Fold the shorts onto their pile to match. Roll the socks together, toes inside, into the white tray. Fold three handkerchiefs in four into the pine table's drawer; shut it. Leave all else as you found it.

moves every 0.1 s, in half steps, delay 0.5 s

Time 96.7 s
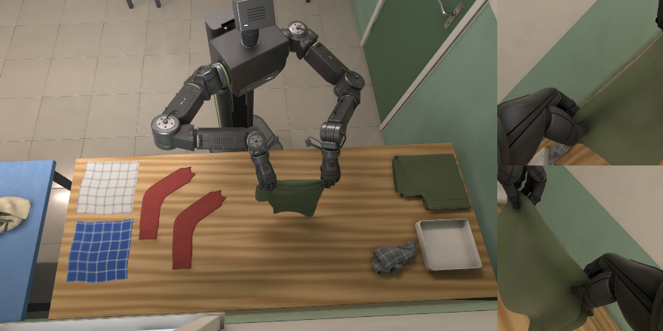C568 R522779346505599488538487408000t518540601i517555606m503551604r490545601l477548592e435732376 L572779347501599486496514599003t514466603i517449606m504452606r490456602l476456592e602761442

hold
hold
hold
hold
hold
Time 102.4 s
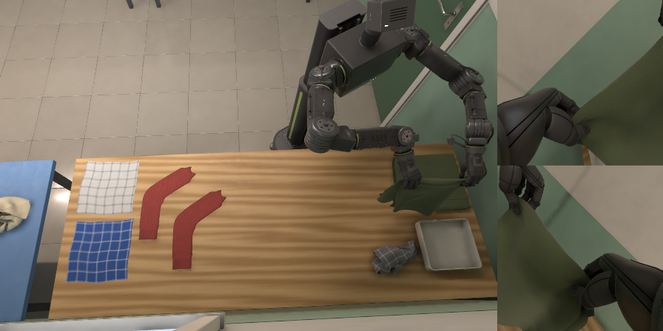C568 R655779346514595471539468414000t518540601i517555606m503551604r490545601l477548592e566729372 L705779347501594467496533594003t514466603i517449606m504452606r490456602l476456592e726767453

R589498511477494489500e589510511 L592498512474498500500
R583498510479494489500e589504518 L586498510477498500500
R578498508479494489500e585502523 L582498511478498499500m496513493
R570498506482496490500e574508520 L572498510481496500500
R561498507482496490500e563514518 L562498509481496500500
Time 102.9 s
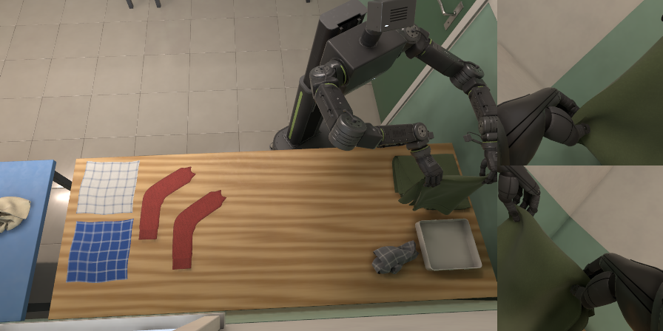C568 R676779348523587456540450423000t518540601i517555606m503551604r490545601l477548592e586726373 L726779349501587450493550586003t516466603i518449606m508452606r490457602l476456592e731772464

R550498505486496492500e551518513 L552500508484498501500
R538498505489496493500 L539500506488498500500
R523496502 L524498504493498500500i499526487m501514493
hold
hold
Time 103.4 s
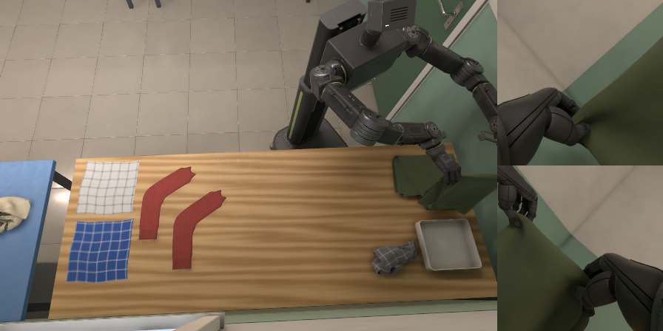C568 R693779349531578446539438432000t518540601i517555606m503551604r490545601l477548592e602728377 L743779351502578437492563578002t515465603i517449606m504452606r490457602l476456592e733773469

hold
hold
hold
R496498500 L494498501
R492498498 L491498501
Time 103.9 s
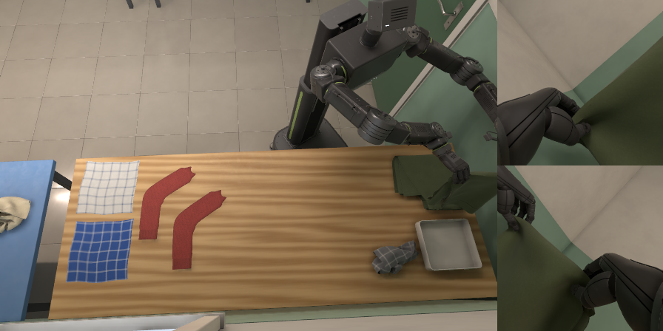C568 R699779349534575443538434436000t518541601i517555606m503551604r490545601l477548592e607729378 L749779351502574433492567574002t516465603i518449606m508452606r490457602l476456592e734774470

hold
L491496501
hold
hold
hold
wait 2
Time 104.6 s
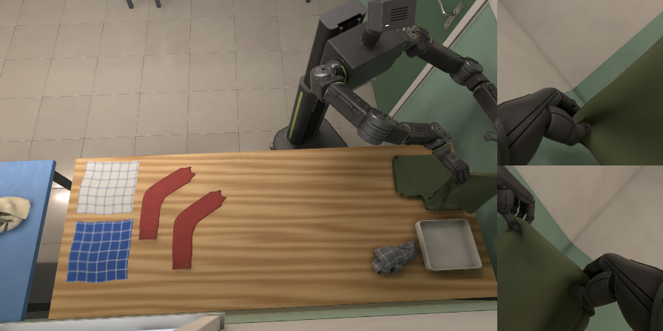C568 R699779349534575443538433436000t518541601i517555606m503551604r490545601l477548592e606729378 L749779351503574433491567574002t516465603i519449606m508452606r490457602l476456592e734774470

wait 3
R497506502499500498500 L497506502497500499500
R495514503 L495514503
R495522503496500498500 L495522503
R495528503 L495526503497500499500
R495532503496500498500 L495532503496500500500
R495534503 L496534505
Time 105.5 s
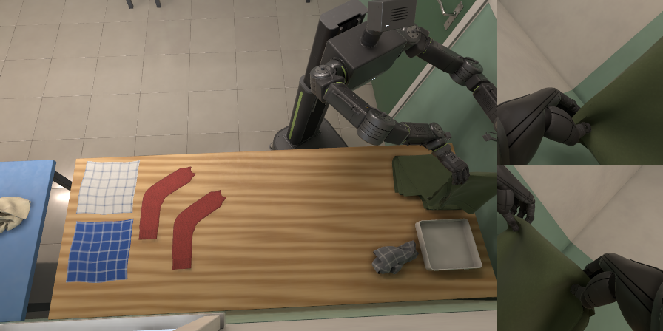C568 R699779349534575443538433436000t518541601i517555606m503551604r490545601l477548592e606729378 L749779351503574433491567574002t516465603i519449606m508452606r490457602l476456592e734774470

R496532505496500498500 L496532505496500500500
R495530508 L495530508
R495528515496500498500 L495528515497500499500
R496526521496500498500 L493528523496500500500
R496526528495500496500e522510510 L495526529494500499500
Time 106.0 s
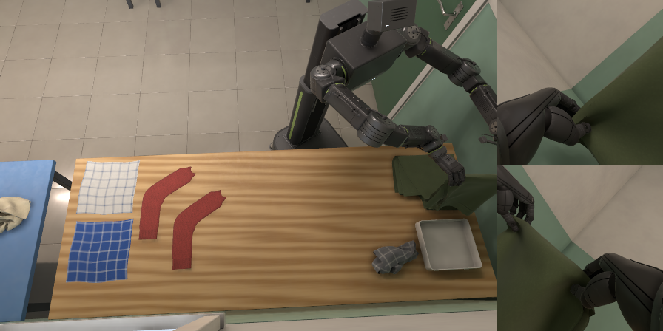C568 R698785349535573441537432437000t518541601i517555606m503551604r490545601l477548592e608733378 L748785351503573432492568572002t516465603i519449606m508452606r490457602l476456592e733777471

R496526531e527506514 L494524532
R495526526496502498500e528502515 L495524526497500499500e505508523
R494526518e526504515 L494526520497500499500e502504515
R496528509e523506511 L495528510e499506506
R495528503499500498500e521508511 L493530504e494512499
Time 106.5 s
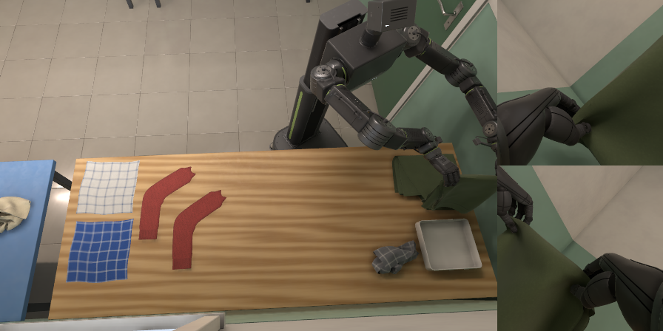C568 R698791351535571440536430439000t518541601i517555606m503551604r490545601l477548592e610737377 L748792353502571430492570571002t516465603i519449606m508452606r490457602l476456592e733780473

R496526500e517510508 L496526500e491516494
R494522499e513510506 L494520499
R497514499 L496512500
hold
hold
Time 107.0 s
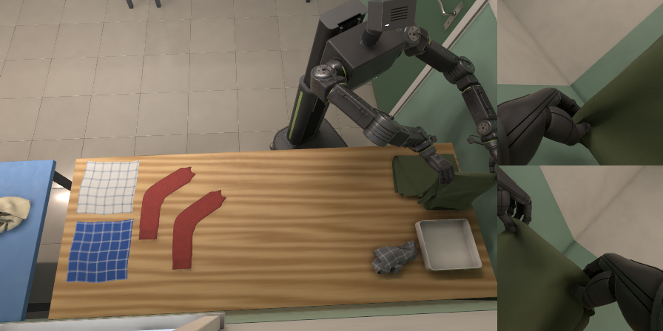C568 R698798356536570438535428440000t518541601i517555606m503551604r490545601l477548592e615738380 L748798358503570428492572569002t516465603i519449606m508452606r490457602l476456592e733783479

hold
hold
hold
hold
hold
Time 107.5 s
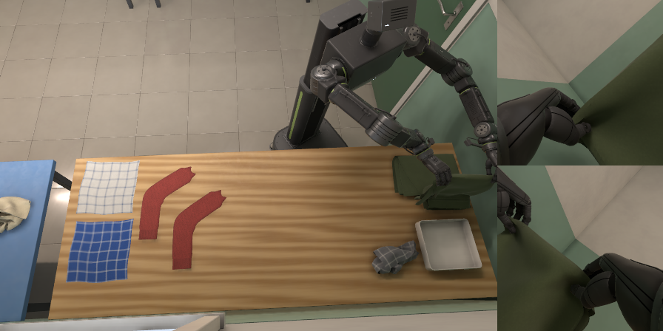C568 R698802355536569438535428440000t518541601i517555606m503551604r490545601l477548592e618739382 L748802357503570428492572569002t516465603i519449606m508452606r490457602l476456592e732785478

hold
R495500496500500500500 L494498494
R495502489503500501500 L493500488
R495504480 L493502481
R496506474503500501500 L494504475
R496508474504500502500 L496506474
R497508476504500502500 L494510475
R498512478506500501500 L496512479
R496514479507500503500 L496514482
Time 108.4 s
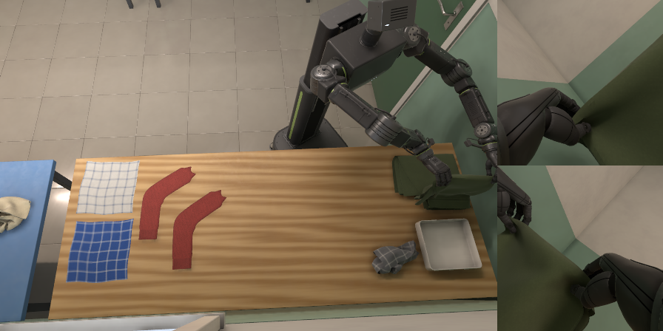C568 R698802354536570438536429440000t518541601i517555606m503551604r490545601l477548592e617739381 L748802356503570428492572569002t516465603i519449606m508452606r490457602l476456592e731786476

R497518480507500503500 L496518482
R496518482508500505500e496520493 L496520482
R498518485507500503500e492524491 L496518486
R497516488e492526491 L496516490
R498508492503500501500
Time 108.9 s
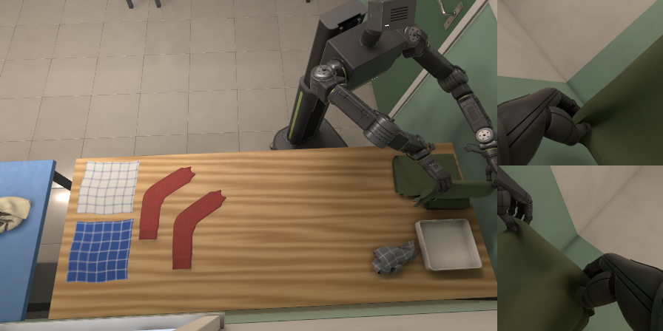C568 R698805348535573441537431437000t518541601i517555606m503551604r490545601l477548592e616741380 L748805351503570428492572569002t516465603i519449606m508452606r490457602l476456592e727790469

L496504498
hold
R497498502
hold
hold
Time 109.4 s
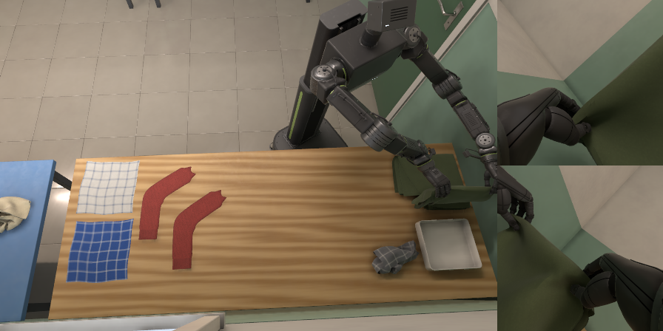C568 R698808345533576444538435434000t518541601i517555606m503551604r490545601l477548592e615744379 L748809347503570428492572569002t516465603i519449606m508452606r490457602l476456592e723793465

R498506504507500503500 L494504506
R498512508511500507500 L496510512
R498514520517500508500e495508496 L496514524
R497510533518498510500e488512491 L495510534
R495508545518496510500 L494508548
R496506554515496509500 L495506557498500501500
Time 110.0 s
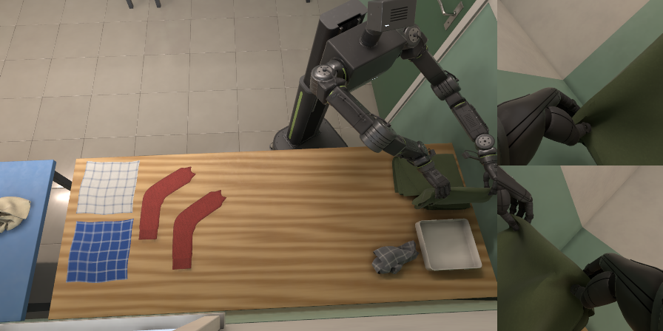C568 R698809345532577445539436434000t518541601i517555606m503551604r490545601l477548592e614745378 L748810347503570428492572569002t516465603i519449606m508452606r490457602l476456592e722793464

R496506559514496508500 L493508561
R498508558511498507500 L495508560
R497510556511498507500 L494510558497500499500
R498512553511498507500 L494512555
R495514553510498505500 L493514554497500499500
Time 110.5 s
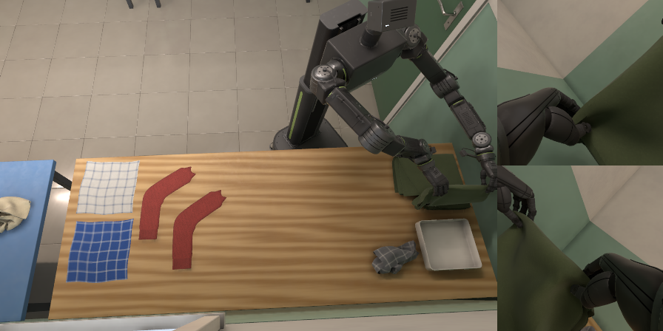C568 R698812349528584453543446428000t518541601i517555606m503551604r490545601l477548592e613746377 L748812351503569428492572569002t516465603i519449606m508452606r490457602l476456592e723795470

R497518551 L493516554
R495522553506498501500 L494520551
R495524550 L494522551498500501500
R495526550503500501500 L495526550496500500500
R496530547 L494530548
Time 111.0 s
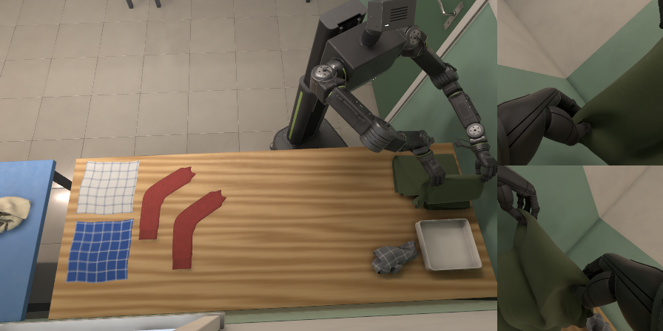C568 R698815361523589462547455424000t518540601i517555606m503550604r490545601l477548592e614745378 L748815364503569427492573568002t516465603i519449606m508452606r490457602l476456592e726798483

R496530547501500502500 L495532545
R495532545501500502500 L495532545e468532529
R495534545e515540509 L497534544497500499500e467532527
R497536544e510552508 L495536545
R496538543 L496538543496500500500
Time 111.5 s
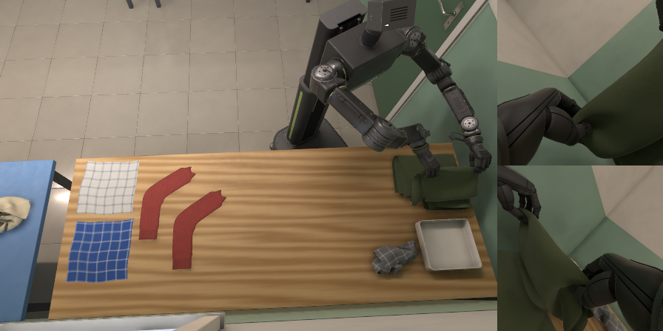C568 R697820372522591465549459423000t518540601i517555606m503550604r490545601l477548592e617747380 L747820374503568426492574567002t516465603i518449606m508452606r490457602l476456592e724803493

R495538541e519532516 L496538543
R496538540e534512528 L496538540496500500500
R495538538e540504534 L495538538
R497538537e537500534 L497538537496500500500
R495538538e535506535 L494540536496500500500
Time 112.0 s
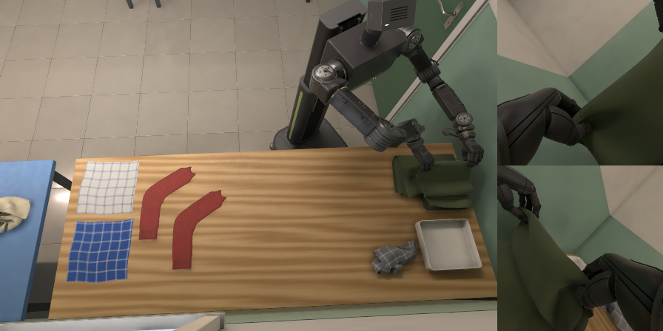C568 R697827382521591466549459423000t518540601i517555606m503550604r490545601l477548592e621754382 L747827384503566425492575566002t516465603i518449606m508452606r490457602l476456592e717811500

R496538535e533510534 L496542535494500499500
R496538535e535510537 L495538534
R496534531e530516533 L497534530497500499500
R497526525e519514523 L497528525497500499500
R498514515e511510514 L498516515
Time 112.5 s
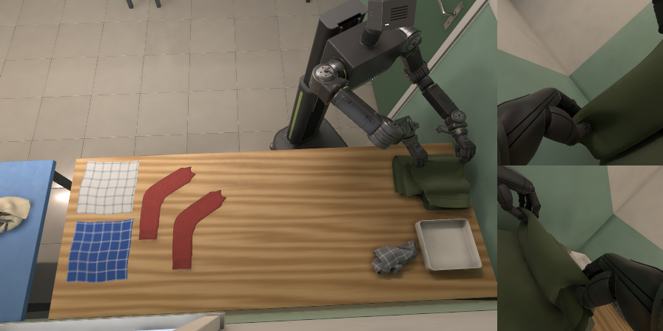C568 R696835390521591465549459423000t518540601i517555606m503550604r490545601l477548592e627758388 L746835392503564423492577564002t516465603i518449606m508452606r490457602l476456592e708817504

Re508504509
hold
hold
hold
hold
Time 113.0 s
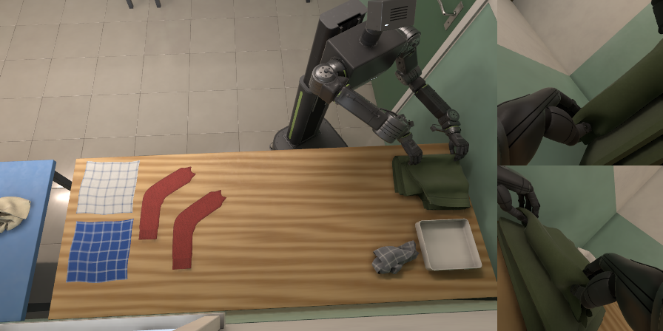C568 R696843397521591465549459423000t518540601i517555606m503550604r490545601l477548592e634760395 L746844399503562422492578562002t516465603i518449606m508452606r490457602l476456592e701822506

R498500501t500525484i499477491m501492497r500498499 Lt502467480i498524489m496513493r500504498
R497502502t499523486i499478492 L498500501t499481491i498515494m496508496r500499499l500496500
Rt498516491i501482494m500494498r500501500l500501500 L498502501503500501500t497499499i499505498m498502498r499495500l500494500
R497502502503500501500t496499500i505491498m500499500r500506501l500504500 L498502504t497506501i500502499m500498499r500493500l500493500
R497502502t494487503i504497499m500502501r500508502l500506500e495510496 L498500504504500500500t497508501i501499499m500496499r500492500l501494500
R498504504t493486503i502497499m500503501r500507501e495512496 L498500504504500500500t497506501i501500499r500495500l501495500
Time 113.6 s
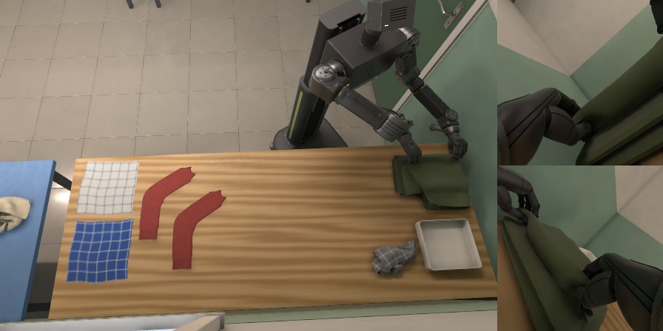C568 R696844398521591466549459423000t518540601i517555606m503550604r490545601l477548592e635760396 L746845400503562421492579561002t516465603i518449606m508452606r490457602l476456592e700823506

Rt492485502i501500499m500505501r500506501l500505500e495512496 L497500502504500500500t497507501i501496500m499494500r500495500l500494500
R498502504503500501500t495490501m500503501l500502500 L497502502504500500500t498506500m500497500
R498500504t498492500i500504500m500504500r500505500l500504500 L498500504504500500500t499507500i500495500m500496500r500496500l500495500
Rt501499500r500503500 L498500504507500500500t499507500i500498500m500499500
R498500504504500502500t502499500i500504501m500504500r500505500l500505500e494510494 L498500504510500501500t500510500i500496500m500496500r500496500l500495500
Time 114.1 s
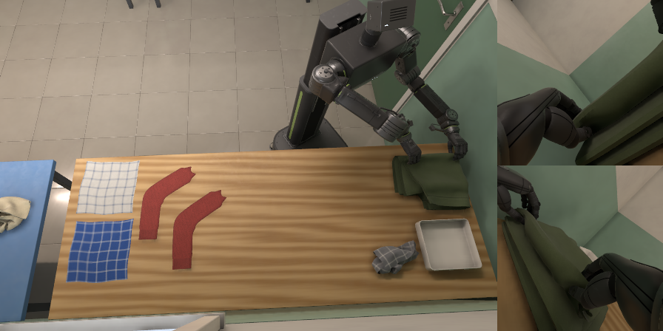C568 R696845398521592467549461422007t516532603i517553605m503551605r490550602l477553592e634761395 L746845400503563422492578563012t513473604i517448605m504449605r490449602l477449592e701822506

R498500504r500503500e489514490 L498500504513500502500t500511500l500497500
R498500504508500505500t501497500i500504500m500505500r500505500l500505500e483514484 L498498504519500500500t500514500i500495500m500495500r500495500l500495500
R498498504508500505500t500499500i500501500m500502500r500501500l500501500 L497496502526500500500t500515501r500497500l500497500
R498498504510500505500t500495500i500505500m500505500r500505500l500505500e483510484 L496496500532500502500t500517501i500495500m500495500r500495500l500495500
R498498504511500507500t500499500i500502500m500501500r500501500l500501500 L496496500534500502500t500517501
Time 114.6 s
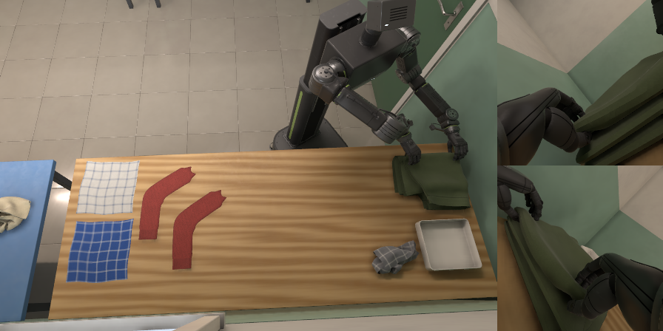C568 R696845399520592468549462422023t511520605i518556605m503556605r490556602l477558592e634762395 L746846401503565424492576565019t512476604i518444605m503444605r490444602l477442592e702821508

R498498504511500507500t500494500i500506500m500506500r500506500l500506500e483512484 L497496502534500502500t500520501i500495500m500495500r500495500l500495500
R498498504511500507500m500504500 L497498507533500501500t500519500m500497500e597382490
R497498507511500507500t500496500r500503500e485512488 L500500512536498501500t501520500i500496500m500496500r500496500l500496500
R497498507513500506500t500496500i500503500m500503500r500503500l501503500 L498500513539498502500t500519499
R497500514513500506500i500503500m500503500r500503500l501503500e484522489 L498502515543498502500t499518499i500497500m500497500r500497500l500497500
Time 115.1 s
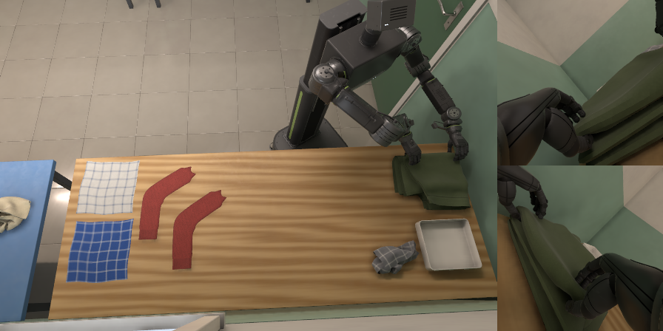C568 R696845400517594472550467420029t513518605i518560606m503561605r490561602l476562592e631764392 L745845401502576435491565576029t512480603i518438605m503438605r490438602l477436592e713813512

R493500523513500506500t500497500i500503500m500503500r500503500e482528490 L498496520542498500500t499497501
R488502531511500507500t500497500i500503500m500503500r500503500l500502500e485534495 L496498528539498499500t500489502i499504500m500502500r500502500l500503500
R488502538509500506500e494524501 L496498535532500499500t500495501i499499500m500499500r500499500l500501500
R490502541508500505500m500501500r500501500e509508511 L496498543523500500500t500495500l500499500
R491500546507500503500e518490515 L496500547514500501500t500497500i500497500
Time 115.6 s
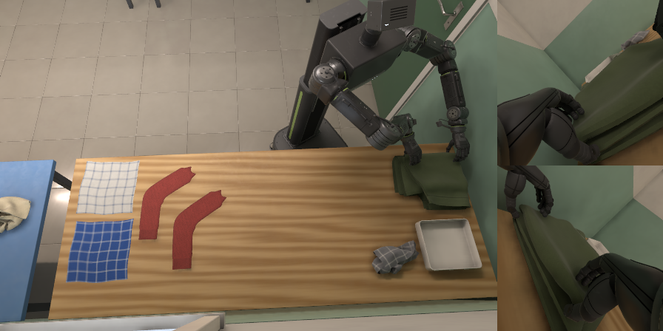C568 R695846401512597480552477418041t512513605i518566606m503566605r490566602l477569592e628766390 L745846403501590456490543590054t513499604i518433605m503432605r490432602l477430592e729793512

R490500541507498503500e521482515 L496500547510500501500t500495500
R488498533i499499500e516484511 L495498538t501489500i500507500m500504500r500503500l500503500
R487494520i499500500r500501500l500501500 L495494526506498501500t501489500r500507500l500507500
R485484509501496502500 L493486516503496501500t500501500i500499500m500499500r500499500l500498500
R485472502501494502500t500499500i500501500m500501500 L492474510501494502500r500496500l501497500
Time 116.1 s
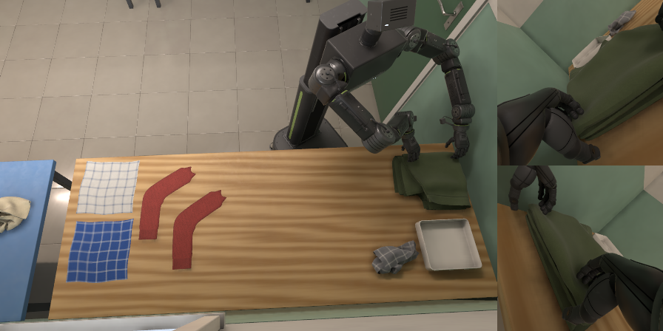C568 R694846407507599488553486416049t512509605i518570606m503570605r490570602l477572592e626771389 L745846409501598481489519598053t512497604i517431605m503431605r489431602l476430592e731790512

R483462499500492500500e494462487 L490462506500494500500
R481456500500494500500r500501500e494454487 L490454506500494500500m500498500r500497500l500498500
R481454500500494500500e492454486 L489452505500494500500l500498500
R484456501t500499500i500501500m500501500r500501500l500501500e494458490 L489454505t500501500i500499500m500499500r500498500l500498500
R486462499500496500500e491464489 L490460504500496500500
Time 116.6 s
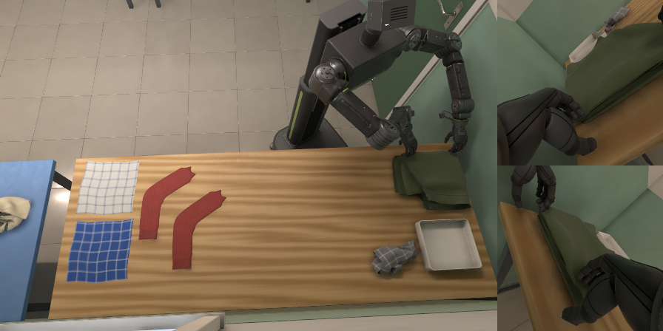C568 R692845414506599491554489416049t512509605i517570606m503570605r490571602l477573592e629768391 L745846417500599486488514598040t513486605i517435605m503432605r489434602l476433592e732786517

R488472500e497470495 L490472504r500499500
R493482500500498500500l500501500e499482498 L494482501
Re500494500
hold
Rl500501499
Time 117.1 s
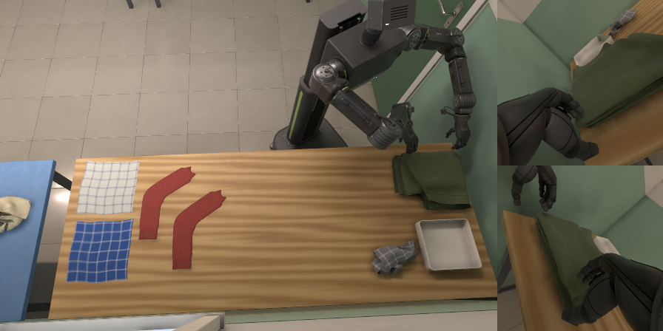C568 R689837413506599491558489419051t512508605i517571606m503571605r490572602l477573592e627759387 L743837418501599486484514598051t513493605i517429605m503429605r489428602l477426592e733782520

hold
hold
hold
L498498501
L500498500
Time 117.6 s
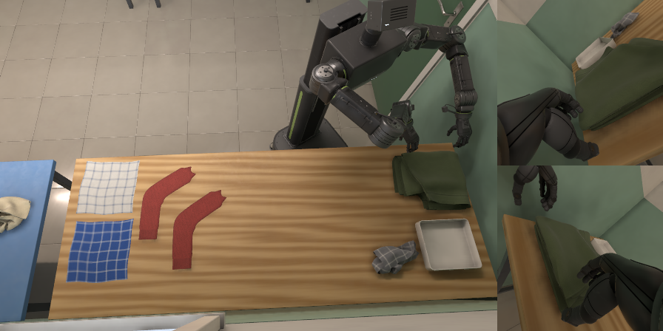C568 R688833413506599492559489420052t512507605i517572606m503572605r490572602l477575592e626755387 L742833418501599486483514597052t513493605i517428605m503428605r489427602l477426592e734780520

hold
hold
hold
B500499500
B498496500
B496491500
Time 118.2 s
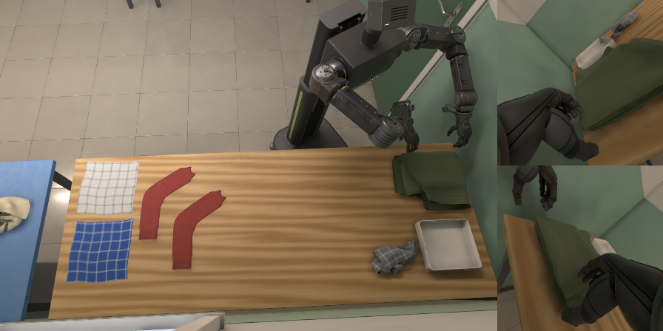C568 R687833413506599492559490420052t512507605i517572606m503572605r490572602l477573592e626755387 L742834418501599486483514597052t513493605i517428605m503428605r489427602l477426592e734780520

L494496501500500500500 B493485500
R494498501 B491479500
B489474500
L496498500 B487470501
B485465501
B483460501
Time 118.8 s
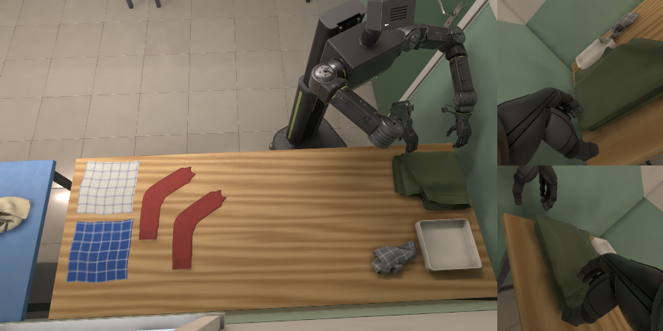C568 R686833413506599492559490420052t512507605i517572606m503572605r490572602l477573592e624755386 L741834418500599486483514597052t513493605i517428605m503428605r489427602l477426592e732781520

B481456500
B479452500
B477448501
B476444501
B475441501
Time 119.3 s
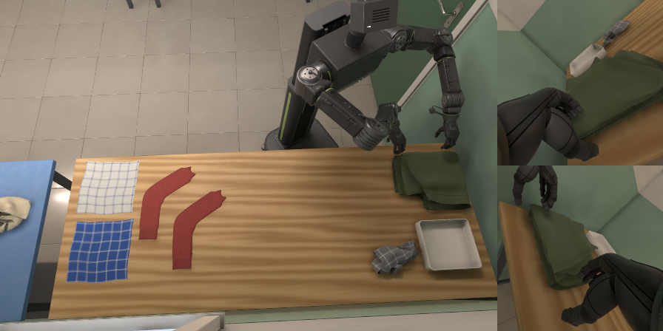C568 R668833411506599492559490420052t512507605i517572606m503572605r490572602l477573592e604755384 L723834416500599486482514597052t513493605i517428605m503428605r489427602l477426592e711780518

B474439501
B472437501
B471434501
B471432501
B470431501
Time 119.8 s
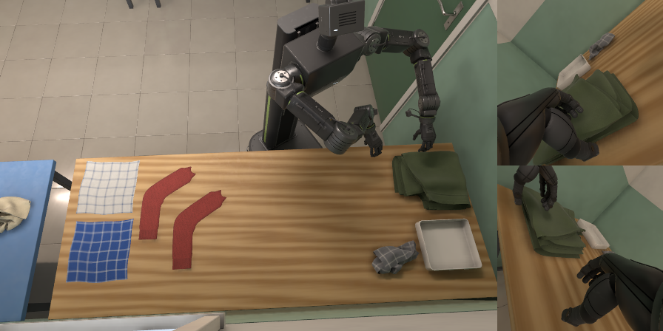C568 R642833407506599492559490420052t512507605i517572606m503572605r490572602l477573592e581755380 L697834412500599486482514597052t513493605i517428605m503428605r489427602l477426592e688780515

B470431500
B470431501
B470431501
B470431501
B471432501
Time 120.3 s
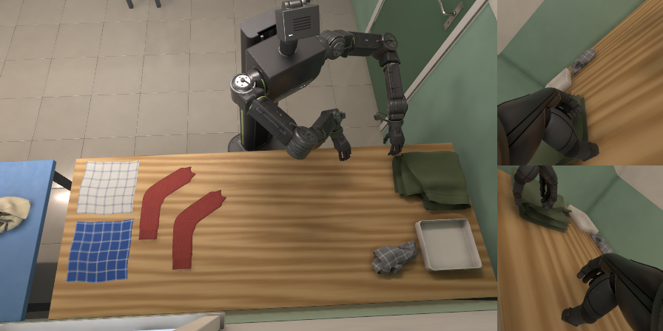C568 R606833403506599492559490420052t512507605i517572606m503572605r490572602l477573592e545755375 L661834408500599486482514597052t513493605i517428605m503428605r489427602l477426592e651780510

B471433501
B472435501
B473437501
B474440501
B475443500
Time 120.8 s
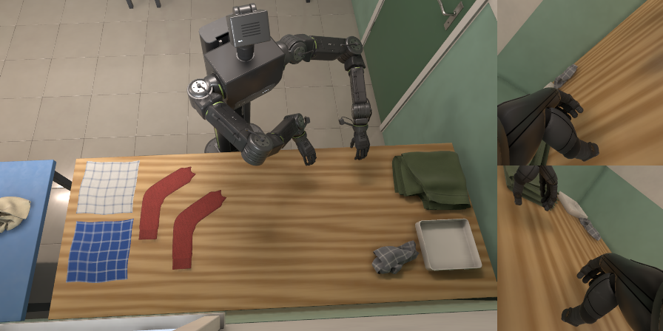C568 R566833397506599492560490420052t512507605i517572606m503572605r490572602l477573592e505755370 L621834402501599486482514597052t513493605i517428605m503428605r489427602l477426592e611780504

B476446500
B478449501
B480453501
B482458501
B484463500
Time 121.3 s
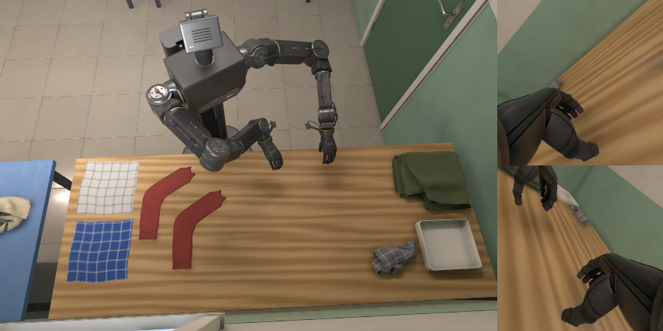C568 R530833392506599492560490421052t512507605i517572606m503572605r490572602l477573592e469755364 L584834397501599486481514597052t513493605i517428605m503428605r489427602l477426592e574780499

B486467500
B487472500
B489477501
B492482501
B495487500
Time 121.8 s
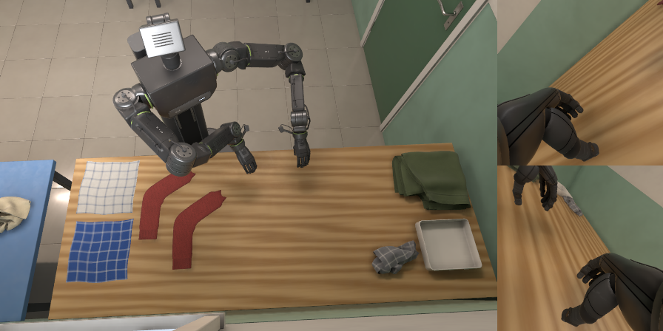C568 R501833387506599492560489421052t512507605i517572606m503572605r490572602l477573592e441755360 L556833393501599486481514597052t513493605i517428605m503428605r489427602l477426592e546781495

B497493500
hold
hold
hold
hold
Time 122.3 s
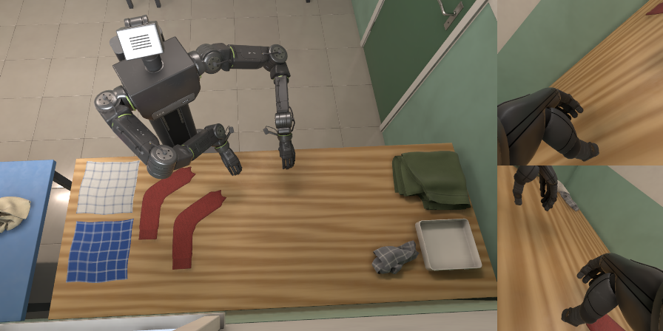C568 R486833386506599492560489421052t512507605i517572606m503572605r490572602l477573592e426755358 L541833391501599486481514597052t513493605i517428605m503428605r489427602l477426592e530780493

hold
hold
hold
hold
hold
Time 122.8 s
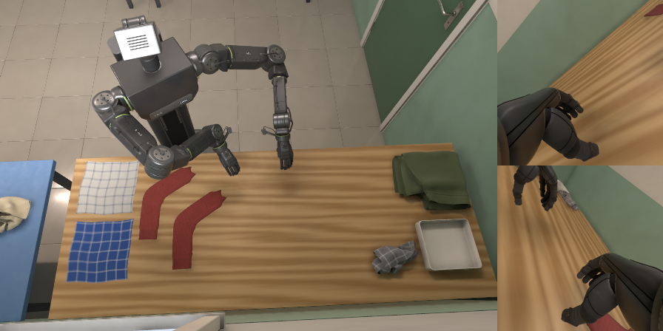C568 R485833385506599492560490421052t512507605i517572606m503572605r490572602l477573592e424755358 L540834391501599486481514597052t513493605i517428605m503428605r489427602l477426592e528780493

R491504501507504500500
R482512502519512500500e489500490
R468522506536526501500e478498480
R455530511558542502500e466500472
R443534519577560502500e455502465
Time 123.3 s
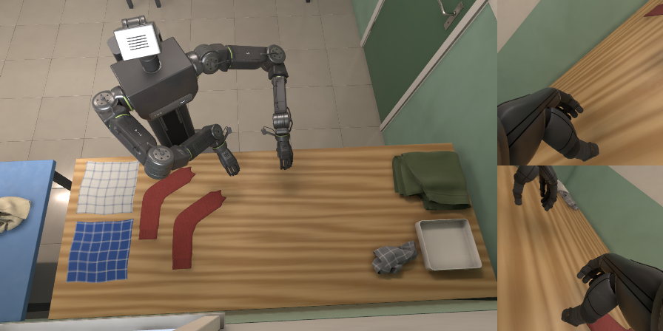C568 R485833385506599492560490421052t512507605i517572606m503572605r490572602l477573592e424755357 L539834391501599486481514597052t513493605i517428605m503428605r489427602l477426592e529780493

R437530527594580503500e439498455
R436516537611602504500e425500450
R445494541624626506500e412504449
R459468537636650508500e394502446
R481440519646672511500e385502451
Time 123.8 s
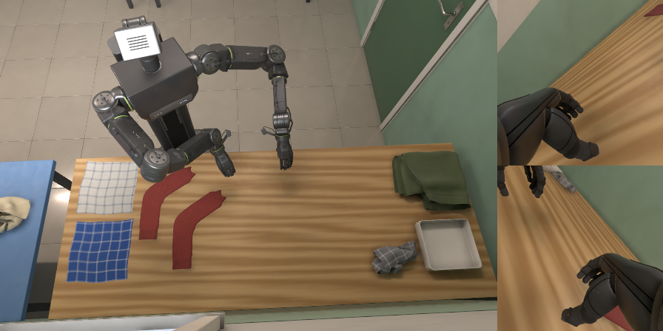C568 R478838388506598520542515410052t512507605i517572606m503572605r490572602l477573592e419755353 L539834391501599486481514597052t513493605i517428605m503428605r489427602l477426592e529781493

R502416487654690518500e371500455
R518400442662702522500e362502463
R521396389670712524500e354504473
R509406335676716523500
R480426292679718516500
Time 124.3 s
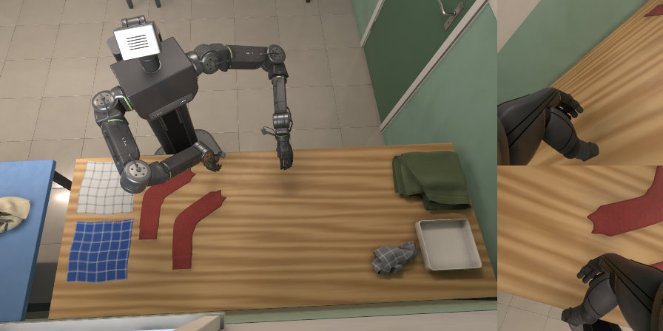C568 R469837396543560567475579444052t512507605i517572606m503572605r490572602l477573592e405756344 L539834391501599486481514597052t513493605i517428605m503428605r489427602l477426592e529780493

R437454264678716507500
R388484257671714495500e348514521
R342514271660710486500e359512531
R305538303643704480500e369510539
R282552348626694479500e382508545
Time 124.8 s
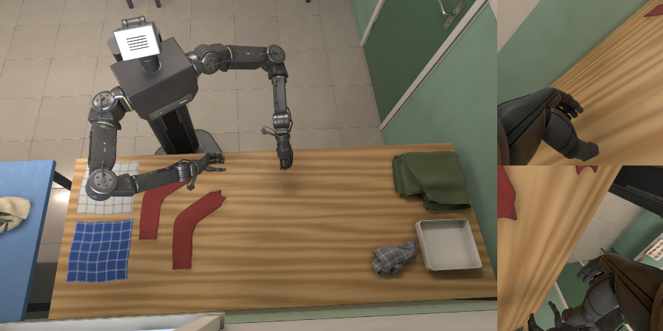C568 R475816375595528490496546589052t512507605i517572606m503572605r490572602l477573592e377754337 L539834391501599486481514597052t513493605i517428605m503428605r489427602l477426592e529780493

R275558394605680480500e399504546
R281558438586664482500e413504546
R300552473568644489500e426500543
R329544497552622494500e443502537
R365532513540596496500e458500531
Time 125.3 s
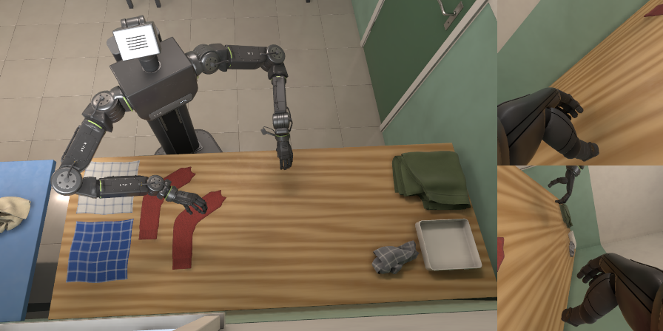C568 R446818326530580448593463498052t512507605i517572606m503572605r490572602l477573592e347757341 L539834391501599486481514597052t513493605i517428605m503428605r489427602l477426592e529780493

R403524518528570499500
R438514514517544501500
hold
hold
R497498502
